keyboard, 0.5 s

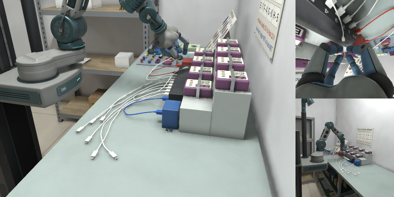R 141 324 1131, 55 75 37, 0 -45 90, 22, tips 0 -20 158, 20 0 157, 0 21 158, -21 0 157. Base. Camera 1276, 0 44 90, 100 1 0

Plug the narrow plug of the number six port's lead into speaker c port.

> d8 f24 w1 x1
